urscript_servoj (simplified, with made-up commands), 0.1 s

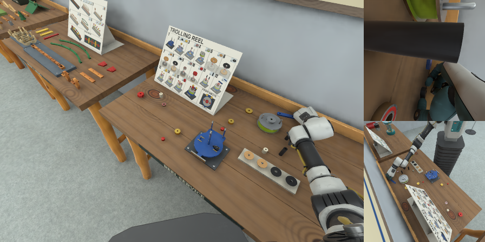R joints 14 40 59 4 -25 -21, 484 -688 852, 11 -76 -65, 99 15 0, 15, tips 17 26 106, 17 68 108, 7 44 74, -9 40 66, -22 39 60. Torso joints 385. Base. Camera 76 -20 1483, 63 -11 -77, -18 -98 0
servoj([0.2439, 0.7020, 1.0280, 0.0667, -0.4431, -0.3656])
rq_move(215)
set_thumb([0.017, 0.026, 0.106])
set_index([0.017, 0.068, 0.108])
set_middle([0.007, 0.044, 0.074])
set_ring([-0.009, 0.040, 0.066])
set_little([-0.022, 0.039, 0.060])
set_torso([0.385])
set_base([0.000, 0.000, 0.0000])

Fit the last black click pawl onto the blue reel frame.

servoj([0.2440, 0.7027, 1.0249, 0.0683, -0.4400, -0.3663])
rq_move(220)
set_thumb([0.017, 0.028, 0.106])
set_index([0.017, 0.066, 0.108])
set_little([-0.021, 0.039, 0.060])
